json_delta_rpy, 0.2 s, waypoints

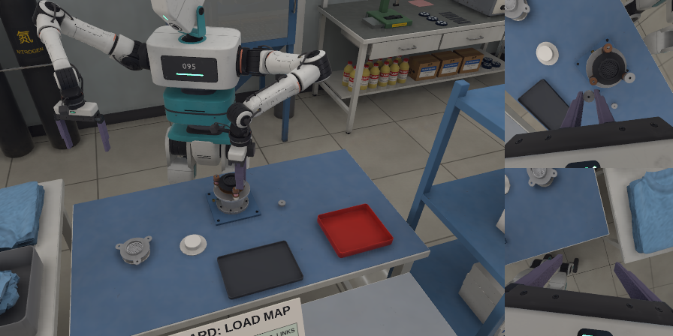R 395 -321 226, 0 0 -100, 0 -100 0, 128. L 466 230 179, 0 0 -100, -100 7 0, 26. Base. Camera 1463 395 1068, -77 -10 -63, -13 99 0

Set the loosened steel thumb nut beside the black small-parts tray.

{"right": {"position": {"x": 0.1, "y": 0.0, "z": 0.0}}, "left": {"position": {"x": 26.9, "y": 34.6, "z": -1.0}, "rotation": {"roll": 0.0, "pitch": 0.0, "yaw": -24.5}, "grip": 0.00}, "base": {"forward": 0.0, "left": 0.1, "turn_left": 0.0}}
